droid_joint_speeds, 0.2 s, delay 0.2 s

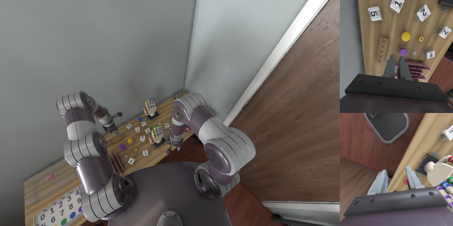R joints -22 14 63 97 2 6 45, 305 -89 162, 0 0 -100, 42 91 0, 49. L joints 18 56 4 93 1 30 100, 472 323 184, -4 -2 -100, -87 -49 5, 14. Torso joints 852. Base. Camera 17 -10 940, 60 -9 -79, -15 -99 0

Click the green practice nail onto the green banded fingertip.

[0.00, 0.00, 0.00, 0.00, 0.00, 0.00, 0.00, 0.47, 0.42, 0.75, -0.11, -0.84, -0.01, 0.15, -0.66, 0.85, 0.000, 0.000, 0.000, 0.00]
